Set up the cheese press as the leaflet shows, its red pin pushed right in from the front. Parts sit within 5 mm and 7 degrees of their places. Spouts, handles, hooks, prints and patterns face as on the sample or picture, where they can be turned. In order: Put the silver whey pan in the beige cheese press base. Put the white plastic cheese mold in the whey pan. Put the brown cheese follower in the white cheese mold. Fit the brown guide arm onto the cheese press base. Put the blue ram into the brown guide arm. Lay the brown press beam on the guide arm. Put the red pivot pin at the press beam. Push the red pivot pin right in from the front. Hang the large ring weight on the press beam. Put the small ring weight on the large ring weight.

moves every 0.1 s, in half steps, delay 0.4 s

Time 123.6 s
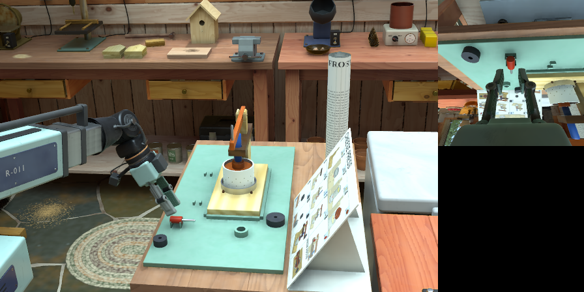C524 R462676565546588493515500599029e425621547

R502514501498500477500
R502516501497500472500
R503516499494500468500
R503514499494498468500
R503514499495498471500
R500514500497500479500
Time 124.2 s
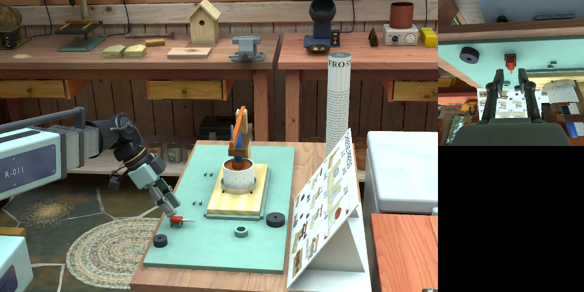C524 R463677565552585492515500599029e422624547

R500514500499500487500
R500514500
hold
hold
R500502500
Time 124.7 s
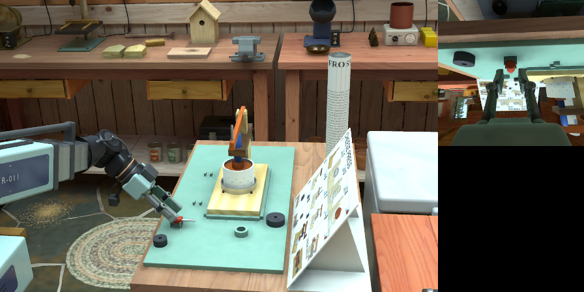C524 R463680565569571490514500599029e415633548

R500502500500500500471
hold
hold
hold
hold
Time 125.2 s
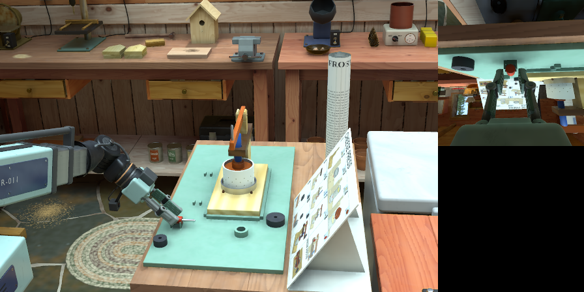C524 R463682565571570490514500599029e414635548

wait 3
R500488500
R500476500
R503466507
R507460519
R516450541
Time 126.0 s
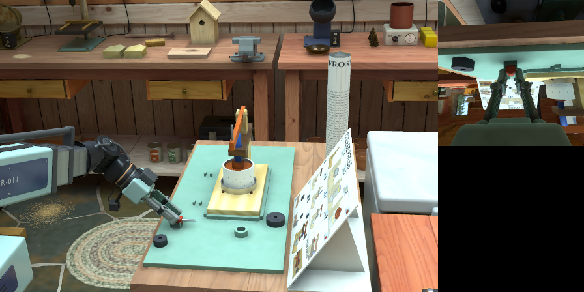C524 R463682565571569490514500599017e414635548

R526440567
R535432591
R539430603
R542430610
R542430612
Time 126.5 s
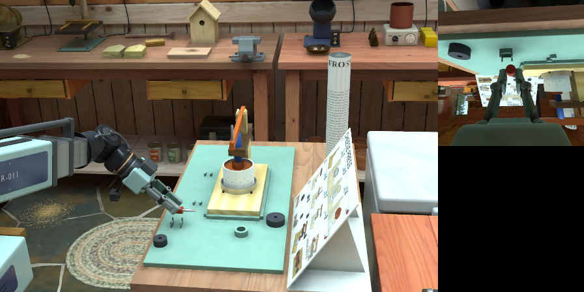C524 R464675568571570490514500599017e415629551

R544430613
R544430613
R544432613
R544434613
R542438610
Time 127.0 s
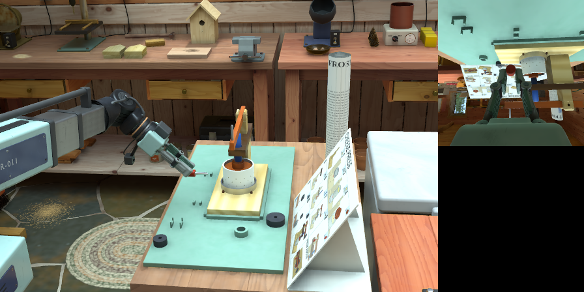C524 R472660589571570489515500599017e423617572

R539442603
R532456584
R524470563
R516486539
R511496524
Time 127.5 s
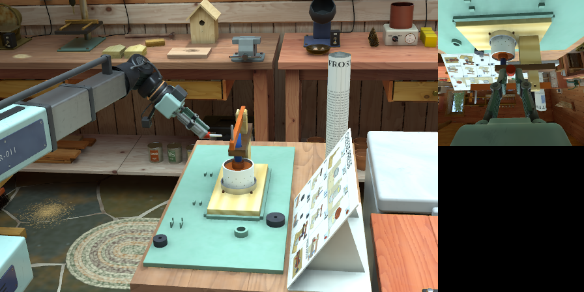C524 R482645614571570489515500599017e433605597

R511502509
R512504503
R510504499
R506502499
hold
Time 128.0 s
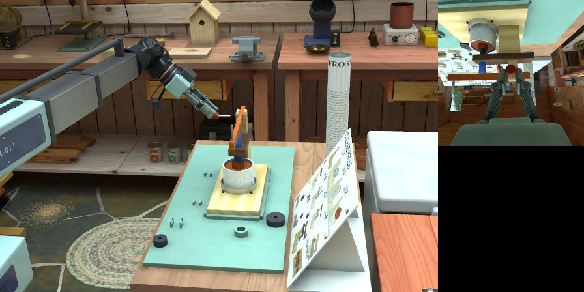C524 R487639627571570489515500599017e438600610

hold
R507500500
R513500499
R518500497
R518500497
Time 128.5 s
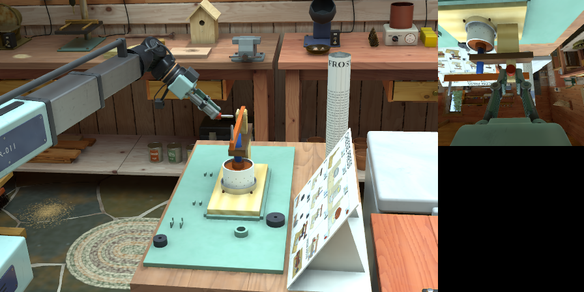C524 R489639628571569490514500599017e439600610

R521500497
R518500497
R518500497
R518500497
hold
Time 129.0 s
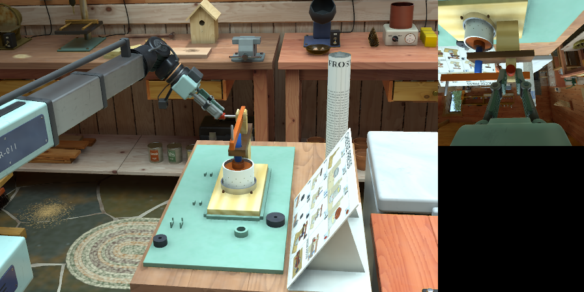C524 R492639627571570490514500599017e441600610

hold
hold
R508504498
hold
hold
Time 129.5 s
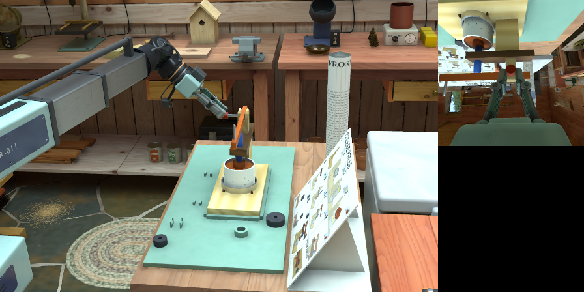C524 R493639627571570490514500599017e444600610

R508502498508500498500
R508502495519500496500
R507502493535500494500
R507504493543502492500
R507504493545502493500
R507504493539502494500
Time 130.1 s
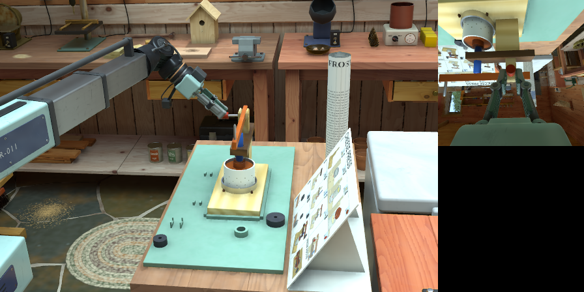C524 R494639627571570490514500599017e444600609

R506502494521500497500
R507502497500502500500
R508502503475502503500
R508500505454502506500
R508500505435500509500
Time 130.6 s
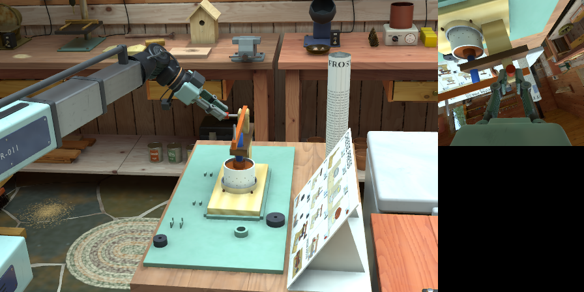C524 R494639626574566510514470595017e442602597

R509502508427500510500
R509502508427500510500
R507502507433500509500
R507502504449500505500
R506502502469498504500
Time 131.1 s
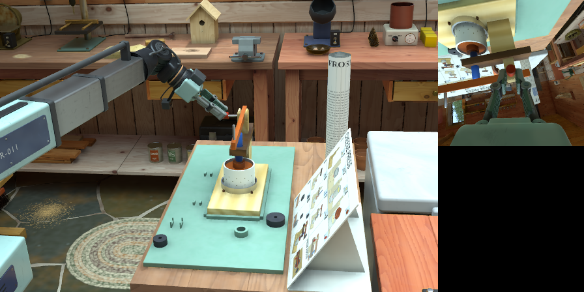C524 R494639627572569497515489598017e443600605

R508500498497498498500
R508498495519498496500
R506498494538500493500
R505498492546500491500
R504500493543500492500
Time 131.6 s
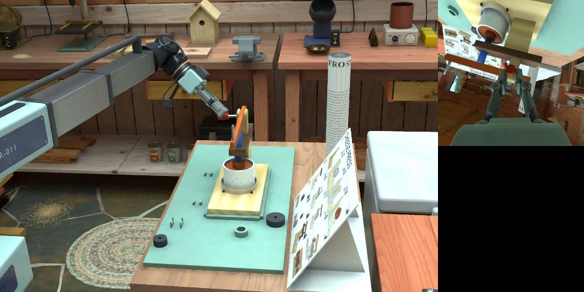C524 R494640628567566466514533593017e447602624

R504500493533500493500
R502500497520502494500
R499500497
R498500499
R496498500501500498500
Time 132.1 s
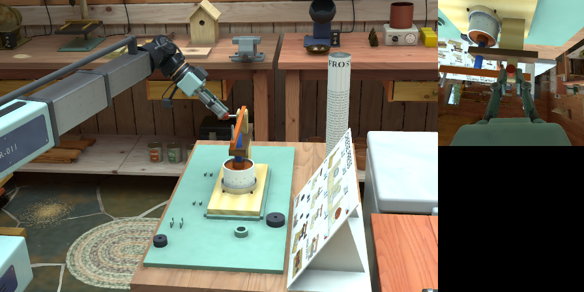C524 R494640627570570483514510599017e445600614

hold
R496498500
hold
R496498500500500500511
hold
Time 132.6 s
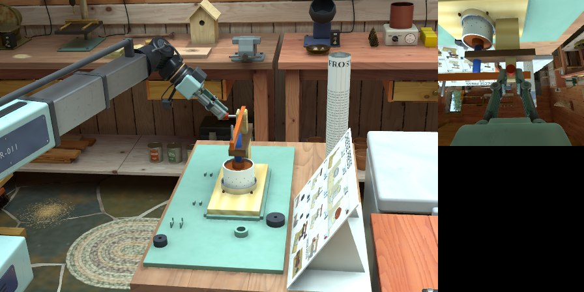C524 R494640627571570489515500599017e444600610

hold
hold
hold
hold
R500490500
R500480500
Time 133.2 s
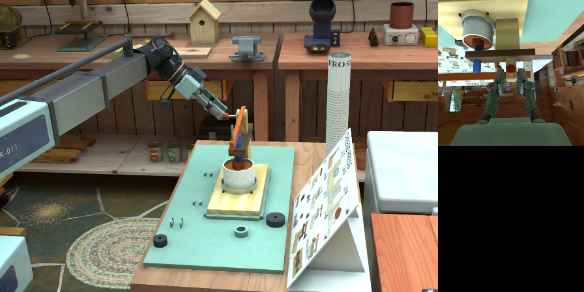C524 R493639627571570490514500599027e443600610

R500474500
R500474500499500502500
R500480500492494505500
R502484501485484512540
R503488499474470519540
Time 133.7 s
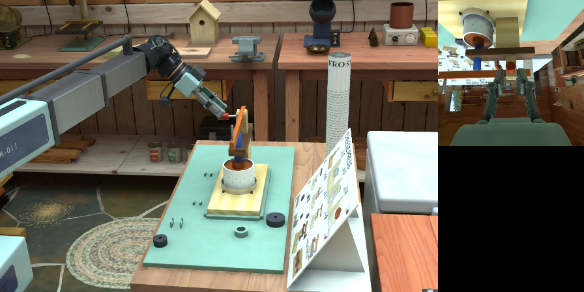C524 R493638627571569490514500599028e443599610

R503488499466456528540
R506488499460444534540
R506490499457436537531
R508494498458432540500
R507494500461428539500
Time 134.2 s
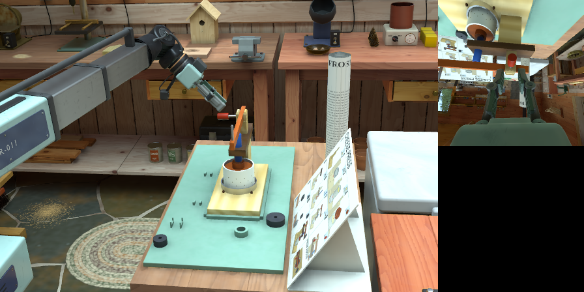C524 R493634627567574490502511599032e445593610

R510494499464426538500
R510498499467424536500
R511500498472422537500
R511502498475422536500
R510504499481428533500
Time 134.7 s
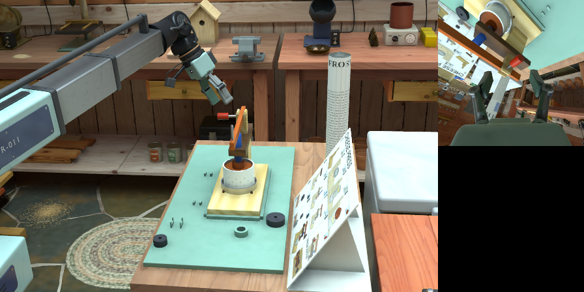C524 R495632627548588493450533580072e455585609

R508506498486436526500
R506510499492454521500
R503512499494470513500
R503514499
R500514500499494502500
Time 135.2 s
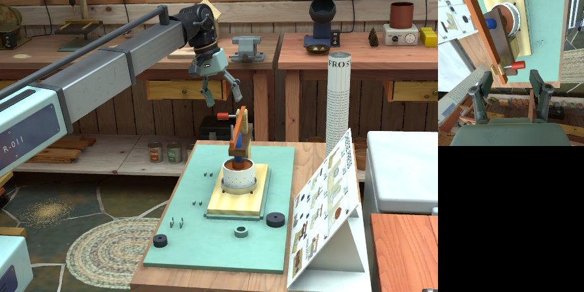C524 R497632627526597496409526532072e468580608

R500510500
hold
R500504500
R500502500
hold
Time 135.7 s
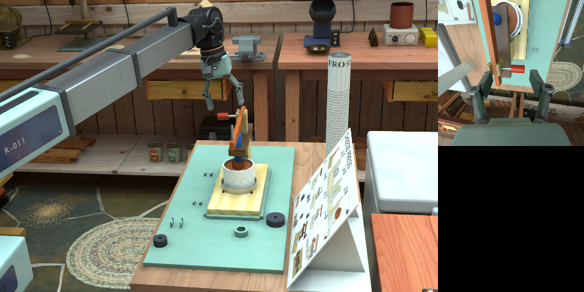C524 R498635626519598497403519514072e474581607

hold
R500508500
R500514500
R500520500
R500520500
R500518500
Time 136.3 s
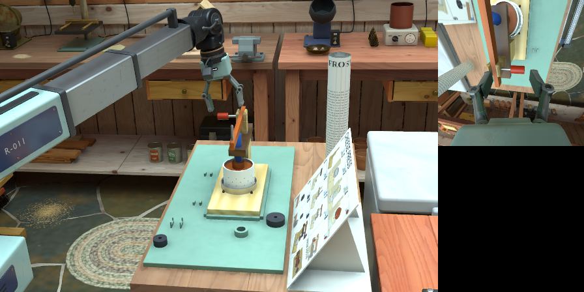C524 R498635626519598497403519515072e474582607

R500514500
R500508500
R502504501500500500489
R504500500500500496500
R507496500500500493485
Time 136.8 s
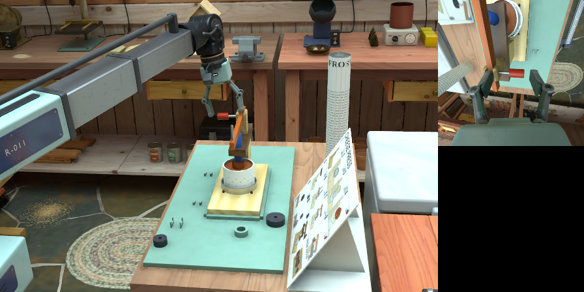C524 R498639626519598497403519515072e474585607

hold
R500500500499500497492
R500498500499500497500
R500500500498500496491
R500500500499500494500
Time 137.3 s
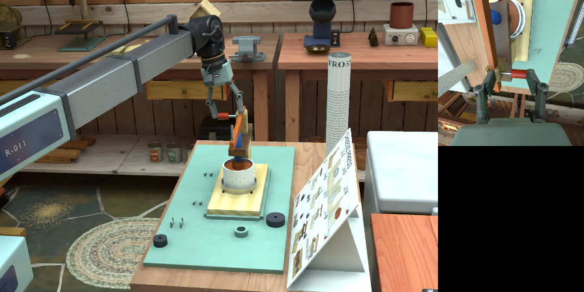C524 R499640626522598497404522515061e473586607

R500500500499500494491
R500500500499500494500
R500500500499500494491
R500500500499500494500
R500500500500500493490
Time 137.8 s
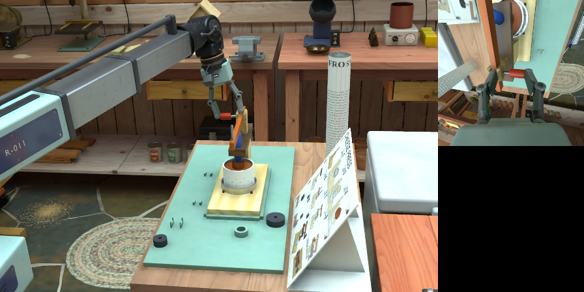C524 R500639626525597496404525514053e472586607

R500500500498500492500
R500500500498500492488
R500500500498500492500
R500502500498500492500
hold
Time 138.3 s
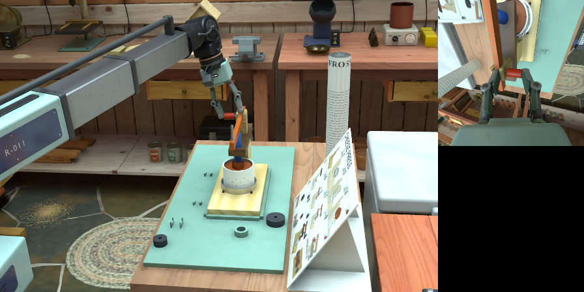C524 R500639626530595496406530514043e471586607

hold
hold
R500502500499500497510
R500502500499500497503
hold
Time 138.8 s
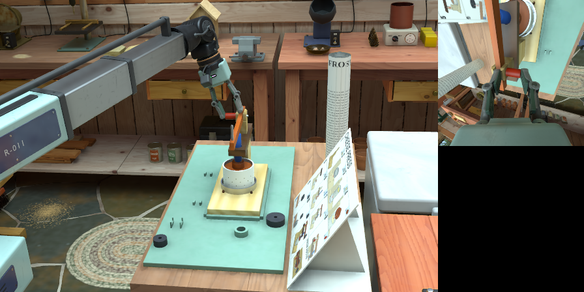C524 R501639626534594495407534514039e469587608

hold
hold
hold
hold
hold
R500488500
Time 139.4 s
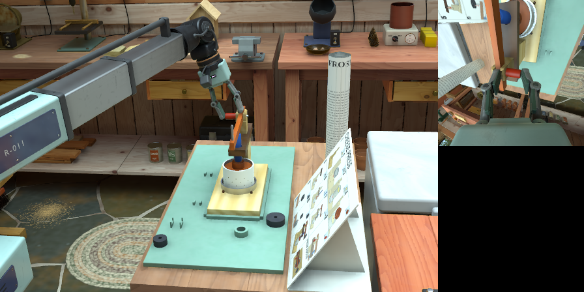C524 R501639626535594495407535514042e468588608

R501478498
R504468493502502501500
R512466481502506501500
R530468457505514503500
R546476432508524505520
R561484411513534509500
R567494398517544511500
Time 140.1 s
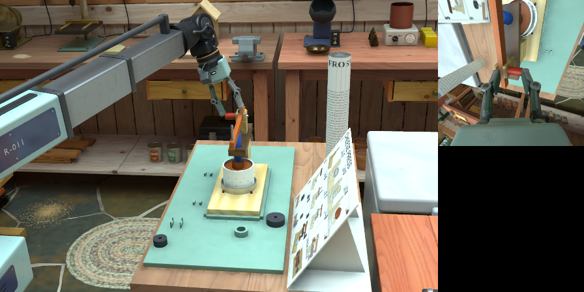C524 R501636626535594495408535514042e468585607

R567506391517550511500
R561520385517556514500
R550534385516558515500
R543546385515558514500
R531558387513558513500
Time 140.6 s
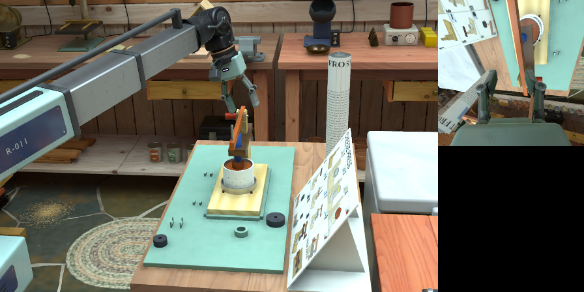C524 R511631611530595495411529534062e479580594

R525568390512558515500
R520582399511558516500
R518592409509558515500
R512606425508558514500
R508612439506556513500
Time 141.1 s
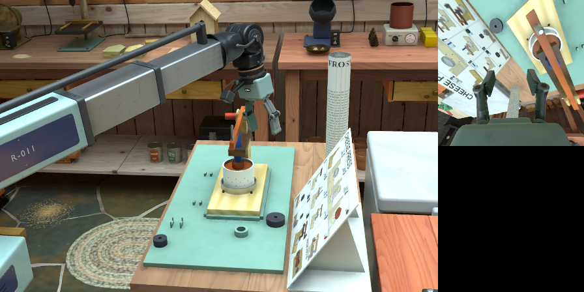C524 R522639586518598497432515571062e494585570

R505616458504550512500
R504610472502540511500
R501590487502528508500
R500566493500516504500
R499540497501508503500
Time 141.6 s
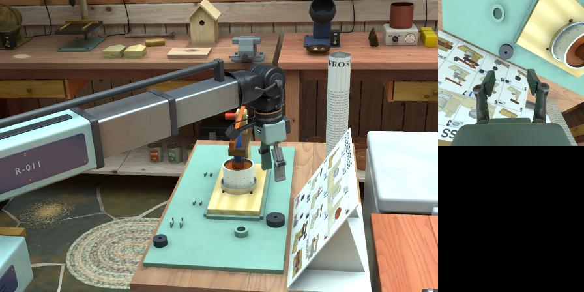C524 R525659567506600499468502595062e502602552

R500524500
R500512500
hold
R500502500
hold
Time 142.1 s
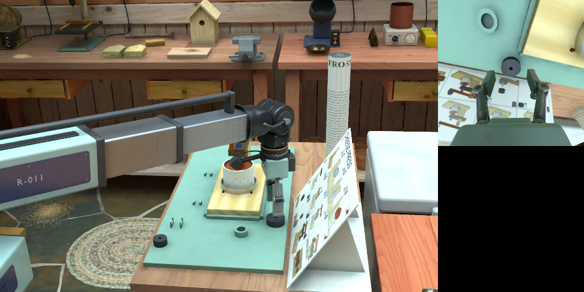C524 R526678564500600500488500599062e506618548

hold
R500510500
R502520501
R502530501
R502532501
R500528500
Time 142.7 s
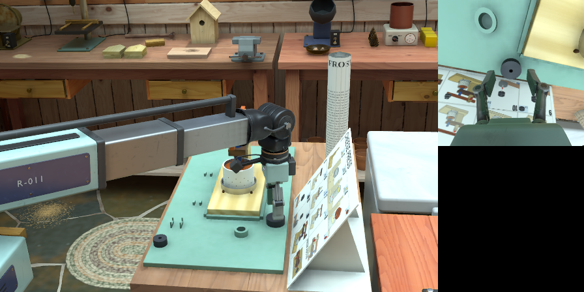C524 R526679564500600500489500599062e506620548

R500518500
R500510500
hold
hold
R500500500500500500460
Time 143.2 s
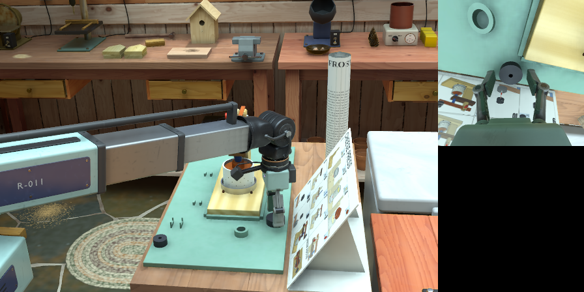C524 R526685564500600500489500599062e506625549

R500500500500500500460
R500500500500500500460
hold
R500500500500500500460
R500500500498500499490
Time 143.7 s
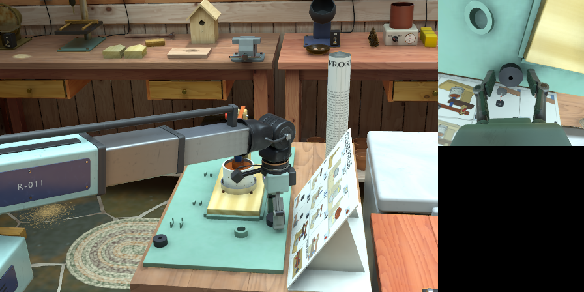C524 R526686564500600500489500599062e506626549

R500500500498500499490
R500500500500500500490
hold
hold
hold
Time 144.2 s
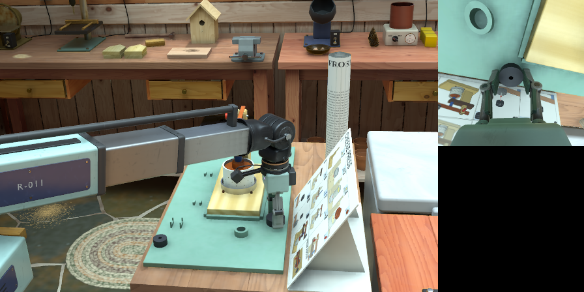C524 R526686564500600500489500599045e506626549

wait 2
R500490500
R500474500
R500444500
R498416499
R496390502
R493374503
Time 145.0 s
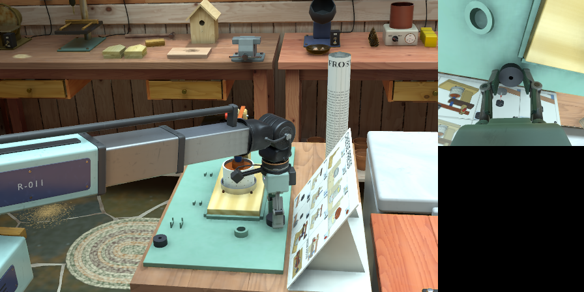C524 R526686564500600500489500599045e506626549

R490368508
R486366510
R480368513
R473370516
R464374522
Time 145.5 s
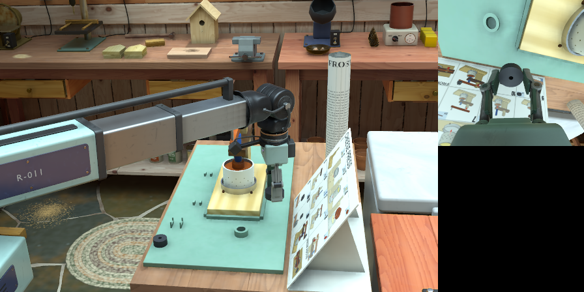C524 R525665564500600500489500599045e506610549

R457380530
R446390537
R436404545
R429434548
R429464548
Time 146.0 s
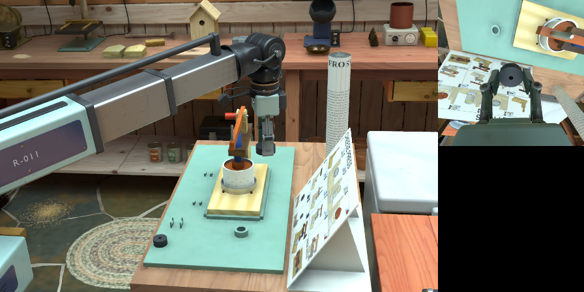C524 R520637568500600500489500599045e501585551

R442496539
R458512528
R477518514
R490516505
R497510501
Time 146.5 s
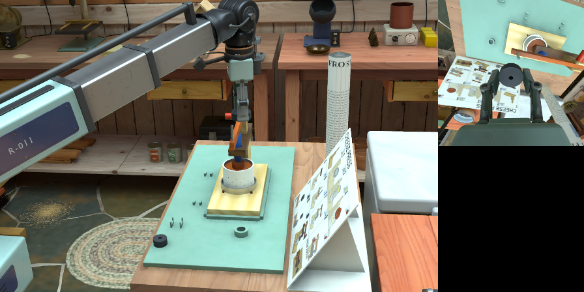C524 R506621577500600500489500599045e490569559

hold
hold
hold
R500506500
R500514500
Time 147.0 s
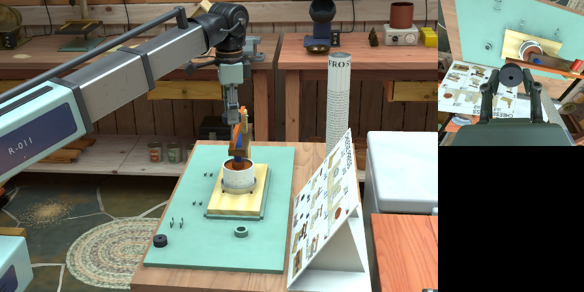C524 R501624580500600500489500599045e485572562

R500520500
R500522500
R500528500
R500538500
R500542500
R498538499
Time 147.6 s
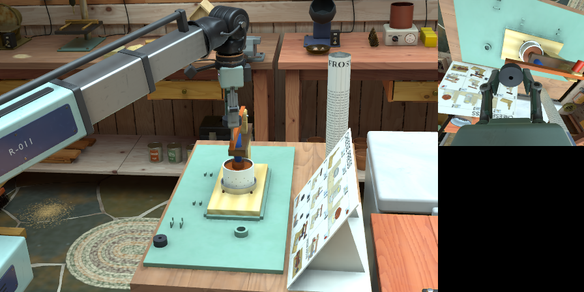C524 R502627580500600500489500599045e485574562

R498528499
R499518502
R499510502
hold
hold
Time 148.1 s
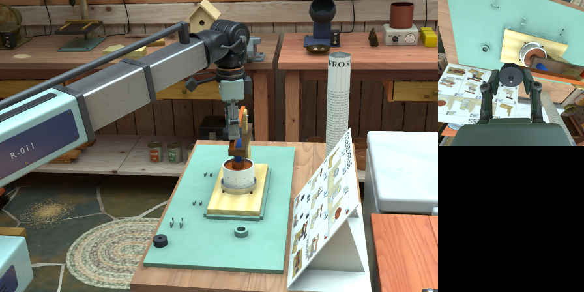C524 R502635580500600500489500599045e485581562

R500504500500500500513
hold
hold
hold
hold
hold
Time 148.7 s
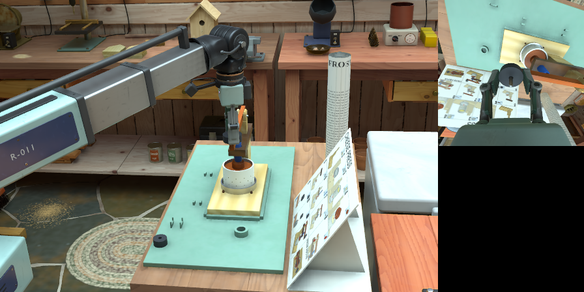C524 R501637580500600500489499599045e484583562

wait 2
R500488500
R500478500
R498466499
R492466497
R474482496
R454506490
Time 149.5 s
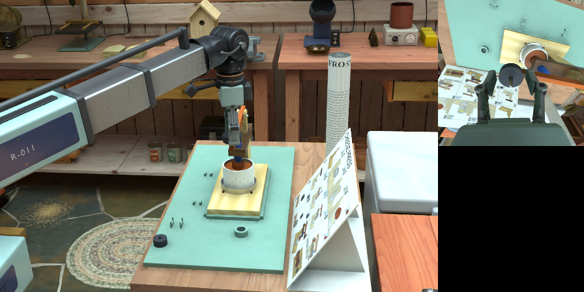C524 R501637580500600500489500599058e484583562

R434536481
R420558473
R414572460
R416578446
R420580435
